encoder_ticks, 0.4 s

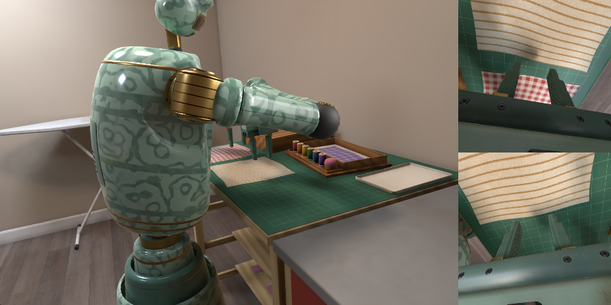R joints 85 8 -80 114 123 -132 62, 369 23 864, 2 -1 -100, 100 -2 2, 43. L joints 65 60 -55 137 126 -131 27, 371 243 863, -1 0 -100, -100 3 1, 43. Torso joints 227. Base. Camera -77 -908 1164, 32 91 -26, 93 -36 -8
3011,2139,1137,3346,3449,549,2752,43,2786,2725,1423,3611,3482,557,2351,43,227,0,0,2048

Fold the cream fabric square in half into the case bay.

3009,2137,1131,3353,3445,554,2758,43,2777,2730,1422,3622,3475,564,2351,43,228,0,0,2048
